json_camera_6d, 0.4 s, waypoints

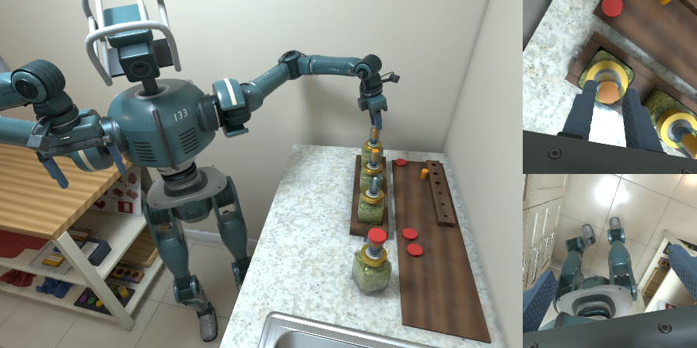R -366 1 661, 11 78 61, -95 26 -16, 110. L 396 -172 1050, 35 72 60, 10 61 -79, 27. Base. Camera 761, -11 -78 -61
{"right": {"position": [-0.366, 0.001, 0.661], "rotation": [0.289, 0.564, -0.773, -0.951, 0.261, -0.165], "gripper": 0.110}, "left": {"position": [0.396, -0.172, 1.050], "rotation": [0.933, -0.332, -0.139, 0.099, 0.608, -0.787], "gripper": 0.027}, "base": [0.000, 0.000, 0.000]}

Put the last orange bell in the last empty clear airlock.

{"right": {"position": [-0.366, 0.001, 0.661], "rotation": [0.289, 0.564, -0.773, -0.951, 0.261, -0.165], "gripper": 0.110}, "left": {"position": [0.417, -0.191, 1.024], "rotation": [0.934, -0.325, -0.145, 0.089, 0.608, -0.789], "gripper": 0.035}, "base": [0.000, -0.001, 0.000]}
